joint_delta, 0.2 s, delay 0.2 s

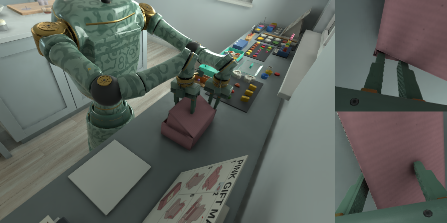R joints 92 10 -79 87 111 -117 23, 535 3 894, 14 1 -99, 99 1 14, 66. L joints 77 16 -53 69 107 -135 3, 609 141 863, 0 -1 -100, -100 -3 0, 20. Torso joints 239. Base. Camera 780 -527 1389, -39 63 -67, 81 59 8

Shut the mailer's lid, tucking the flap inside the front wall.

R473528468618368529569499 L495499499498493505496501 B500500500
